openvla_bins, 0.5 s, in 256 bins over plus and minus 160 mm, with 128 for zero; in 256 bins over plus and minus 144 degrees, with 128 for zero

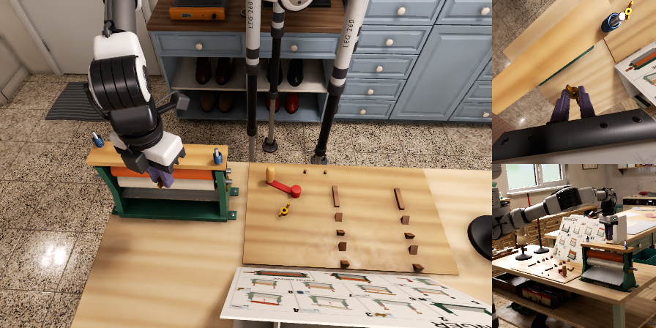R -160 27 587, 3 60 80, 90 33 -27, 18. Base. Camera 707, -2 -60 -80

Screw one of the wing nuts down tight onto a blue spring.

55 75 125 128 127 127 22 128 128 128
